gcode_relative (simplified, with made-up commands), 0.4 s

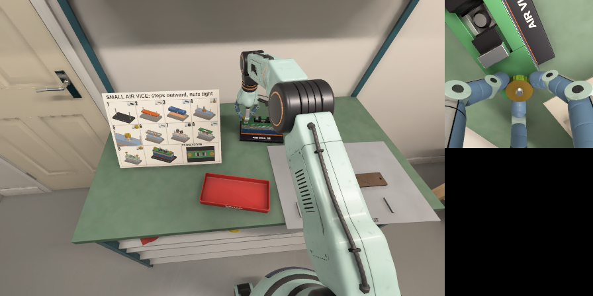R 675 43 98, -1 0 -100, -37 93 0, 27, tips 0 -21 147, 19 11 147, -18 10 147. Base. Head -5 52. Camera 44 203 700, 61 -5 -79, -9 -100 0

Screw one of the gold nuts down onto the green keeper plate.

G91 G1 X0.1 Y0.2 Z-0.3 A0.0 B0.0 C-16.5 S8.7
M100 (thumb) 0.0 11.5 -5.8
M100 (index) -14.5 -7.6 -7.7
M100 (middle) 10.3 -6.5 -7.4
